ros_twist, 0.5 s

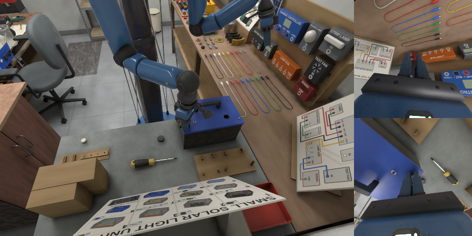R 472 -119 156, 0 0 -100, 43 -90 0, 7. L 395 434 316, 31 21 -93, -57 82 0, 16. Base. Camera 811 -401 726, -53 37 -76, 58 81 -1

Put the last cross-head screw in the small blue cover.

right_twist: {linear: {x: -0.003, y: -0.006, z: 0.028}, angular: {x: 0.00, y: 0.00, z: 0.09}}
right_gripper: {position: 0.022}
left_twist: {linear: {x: 0.000, y: 0.000, z: 0.000}, angular: {x: 0.00, y: 0.00, z: 0.00}}
left_gripper: {position: 0.016}
cmd_vel: {linear: {x: 0.000, y: 0.000}, angular: {z: 0.000}}
